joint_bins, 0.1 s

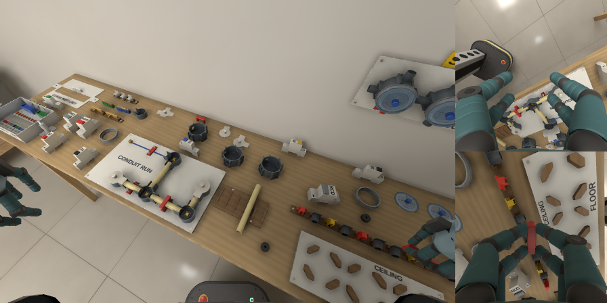R joints 82 127 -102 136 79 -74 -125, 218 -451 976, 0 -2 -100, -72 70 -1, 7, tips 19 -11 131, 19 12 131, -19 12 131, -19 -11 131. L joints 66 113 -68 127 -83 85 48, 298 444 1072, 0 0 -100, 85 53 0, 51, tips 18 33 131, 19 -33 131, -19 -33 131, -19 33 131. Torso joints 784. Base. Head 0 52. Camera 125 0 1478, 61 0 -79, 0 -100 0

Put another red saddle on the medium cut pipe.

127 106 130 128 126 126 127 0 128 128 128 128 128 128 128 128 128 128 128 128 128 128 128 128 128 128 128 117 128 128 128 128 128 128 128 128 128 128 128 128 128 128 128 128 128 128
